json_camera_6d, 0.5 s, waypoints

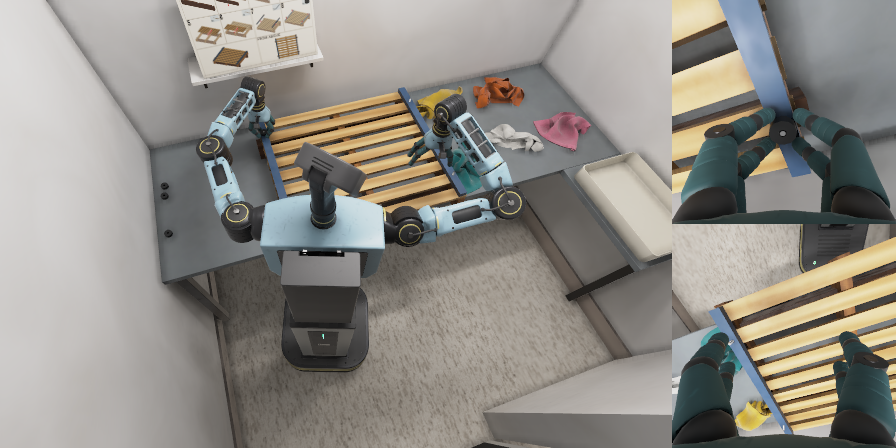R 319 -221 1180, -2 47 88, -100 -2 -1, 112, tips 19 -66 131, 19 66 131, -19 66 131, -19 -66 131. L -299 -380 1434, -2 47 88, -100 -1 -2, 18, tips 19 17 131, 19 -17 131, -19 -17 131, -19 17 131. Base. Camera 1245, 2 -47 -88
{"right": {"position": [0.319, -0.221, 1.180], "rotation": [-0.017, 0.883, -0.469, -1.000, -0.024, -0.009], "gripper": 0.112, "thumb": [0.019, -0.066, 0.131], "index": [0.019, 0.066, 0.131], "middle": [-0.019, 0.066, 0.131], "ring": [-0.019, -0.066, 0.131]}, "left": {"position": [-0.299, -0.380, 1.434], "rotation": [0.002, 0.881, -0.473, -1.000, -0.007, -0.017], "gripper": 0.018, "thumb": [0.019, 0.017, 0.131], "index": [0.019, -0.017, 0.131], "middle": [-0.019, -0.017, 0.131], "ring": [-0.019, 0.017, 0.131]}, "base": [0.000, 0.000, 0.000]}

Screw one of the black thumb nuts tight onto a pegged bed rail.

{"right": {"position": [0.319, -0.221, 1.180], "rotation": [-0.017, 0.883, -0.470, -1.000, -0.024, -0.009], "gripper": 0.112, "thumb": [0.019, -0.066, 0.131], "index": [0.019, 0.066, 0.131], "middle": [-0.019, 0.066, 0.131], "ring": [-0.019, -0.066, 0.131]}, "left": {"position": [-0.299, -0.380, 1.433], "rotation": [0.949, 0.285, -0.134, -0.315, 0.832, -0.456], "gripper": 0.018, "thumb": [0.019, 0.017, 0.131], "index": [0.019, -0.017, 0.131], "middle": [-0.019, -0.017, 0.131], "ring": [-0.019, 0.017, 0.131]}, "base": [0.000, 0.000, 0.000]}
